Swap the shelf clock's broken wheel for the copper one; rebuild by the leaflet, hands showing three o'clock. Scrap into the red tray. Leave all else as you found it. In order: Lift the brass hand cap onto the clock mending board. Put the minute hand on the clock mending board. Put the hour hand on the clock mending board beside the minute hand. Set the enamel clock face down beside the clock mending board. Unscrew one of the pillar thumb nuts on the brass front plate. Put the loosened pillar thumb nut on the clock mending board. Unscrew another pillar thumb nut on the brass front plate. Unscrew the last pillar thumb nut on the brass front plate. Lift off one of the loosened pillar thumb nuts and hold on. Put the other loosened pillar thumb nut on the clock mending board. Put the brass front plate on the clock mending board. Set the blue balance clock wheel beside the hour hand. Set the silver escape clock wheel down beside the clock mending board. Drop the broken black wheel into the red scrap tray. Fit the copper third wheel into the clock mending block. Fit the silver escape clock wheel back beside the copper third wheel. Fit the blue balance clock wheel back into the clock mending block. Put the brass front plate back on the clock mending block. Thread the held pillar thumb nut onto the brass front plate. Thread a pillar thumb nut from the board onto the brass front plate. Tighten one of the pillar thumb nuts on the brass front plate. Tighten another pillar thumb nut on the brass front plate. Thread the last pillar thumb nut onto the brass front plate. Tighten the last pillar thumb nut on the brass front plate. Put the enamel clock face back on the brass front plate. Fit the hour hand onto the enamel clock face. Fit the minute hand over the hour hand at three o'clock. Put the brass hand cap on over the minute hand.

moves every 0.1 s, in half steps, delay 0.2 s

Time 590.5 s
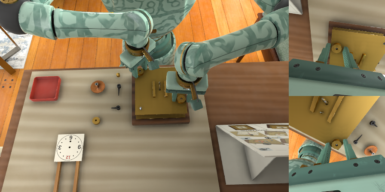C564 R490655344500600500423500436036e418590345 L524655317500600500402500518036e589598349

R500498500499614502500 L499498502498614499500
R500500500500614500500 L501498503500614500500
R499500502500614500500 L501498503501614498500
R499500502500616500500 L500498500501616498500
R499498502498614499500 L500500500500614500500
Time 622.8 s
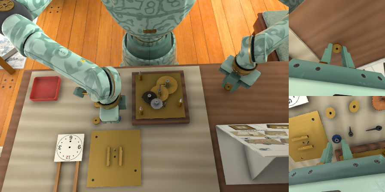C564 R471656306500600499498501600026e412592346 L571670335500600499574500433026e626618383

R593474531
R603492533
R602500532
R583508529
R561514521
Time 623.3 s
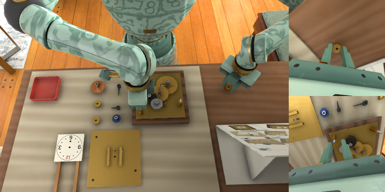C564 R493649312499600500498500600026e426588344 L571670335500600499574500433026e626618383

R532510511
hold
R499500502
R499500502
R500502500
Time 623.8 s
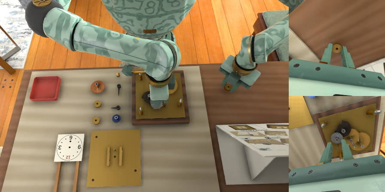C564 R504651316500600499498501600026e437590342 L571670335500600499574500433026e626618383

R500512500
R501526503
R501530503
R502528501
R500526500
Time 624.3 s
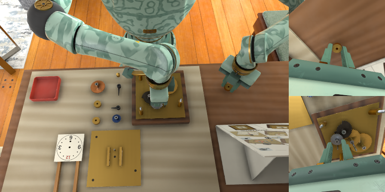C564 R504656316500600500498500600026e437593342 L571670335500600499574500433026e626618383

R499522502
R499512502
hold
hold
R499500502500500500474
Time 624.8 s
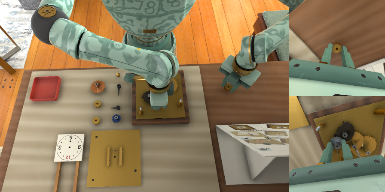C564 R504661316500600499498501600026e438596341 L571670335500600499574500433026e626618383

hold
hold
hold
R500494500
R500470500
R497444501
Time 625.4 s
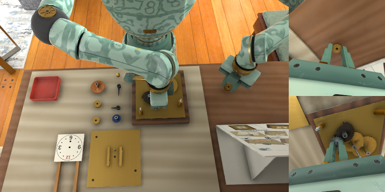C564 R504661316500600499498500600011e437596341 L571670335500600499574500433026e626618383

R485430500
R466428499
R434446498
R410470497
R399488497
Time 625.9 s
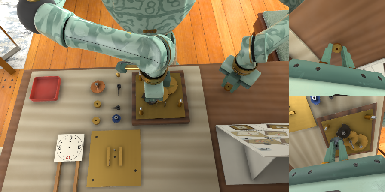C564 R496644316500600499498501600011e429586343 L571670335500600499574500433026e626618383

R395496497
R395500497
R395500497
R395500497
R393500496
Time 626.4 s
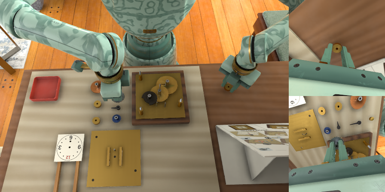C564 R468643315500600499498501600011e405585351 L571670335500600499574500433026e626618383

R395504497
R397512498
R409530499
R427550498
R452568500e479526515
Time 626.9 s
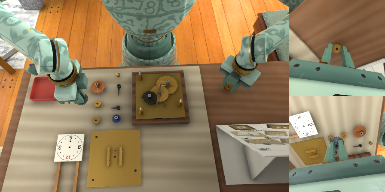C564 R442645314501600499498501600011e389586361 L571670335500600499574500433026e626618383

R476576501
R491570501
R497560501
R501534503
R502508501
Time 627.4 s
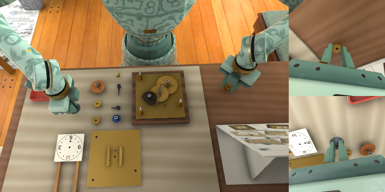C564 R433666313500600500498500600011e384596364 L571670335500600499574500433026e626618383

hold
hold
R499500502
R499502502
R499504502
R500506500
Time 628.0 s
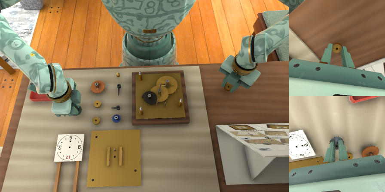C564 R433667313500600499498501600011e384597364 L571670335500600499574500433026e626618383

R500508500
R502508501
R499498502
hold
hold
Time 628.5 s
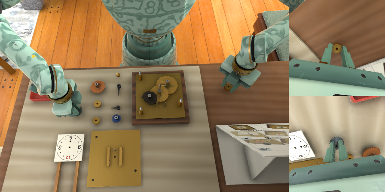C564 R433669313500600499498501600011e384597364 L571670335500600499574500433026e626618383

hold
hold
hold
R502500501500500500515
hold
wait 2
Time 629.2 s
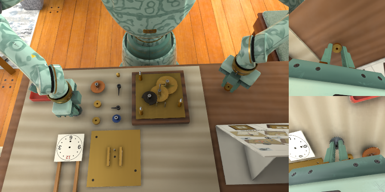C564 R433668313500600500498500600013e384597364 L571670335500600499574500433026e626618383

R499496502
R499474502
R500448500
R506428500
R514418502
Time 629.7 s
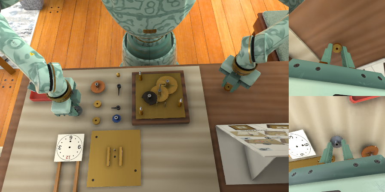C564 R433663313500600499498501600026e384595364 L571670335500600499574500433026e626618383

R534422506
R555432508
R573454511
R590476514
R598492515
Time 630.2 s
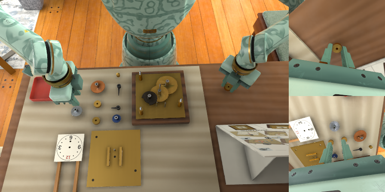C564 R445644315500600499498501600026e389586361 L571670335500600499574500433026e626618383

R599498513
R598500515e566494463
R596500514
R599500513498502499500
R596502514
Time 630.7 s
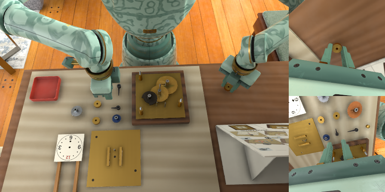C564 R469643318499600500498500600026e403585352 L571670335500600499574500433026e626618383

R593508515
R585520514
R563532509
R537540505
R514528504
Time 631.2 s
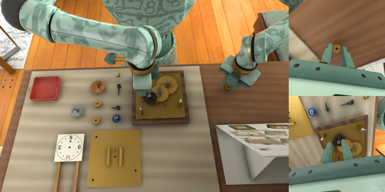C564 R496648322499600499499501600026e428588343 L571670335500600499574500433026e626618383

R504510502
hold
hold
R500512500
R500526500
R499530502
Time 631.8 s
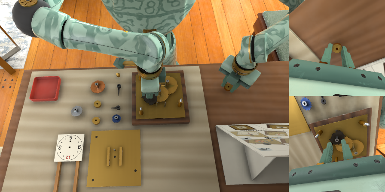C564 R498652322499600499499501600026e429591343 L571670335500600499574500433026e626618383

R501528503
R499524502
R499522502
R499512502
hold
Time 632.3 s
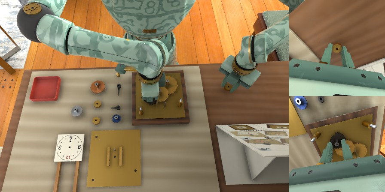C564 R498659322499600499499501600026e430595342 L571670335500600499574500433026e626618383

hold
R500498500501500498474
hold
hold
hold
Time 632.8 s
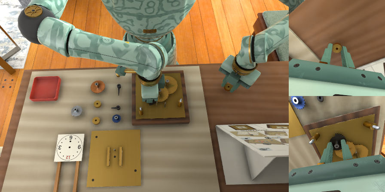C564 R498661322500600499499501600012e429596342 L571670335500600499574500433026e626618383

R499484502
R499454502
R493428501
R481416503
R456424507
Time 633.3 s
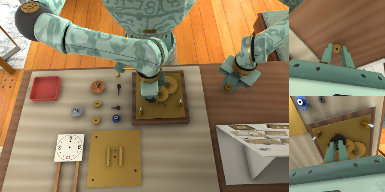C564 R497652322500600499499501600011e428591343 L571670335500600499574500433026e626618383

R425444512
R405464514
R395478517501500503500
R393488518
R393496518
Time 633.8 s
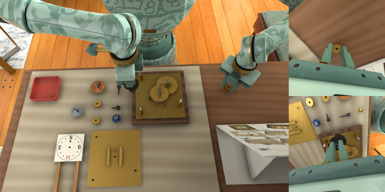C564 R477638325500600499499501600011e409583350 L571670335500600499574500433026e626618383

R390498519
R388500518
R388500518
R388500518e427500576
R390498519e434506579
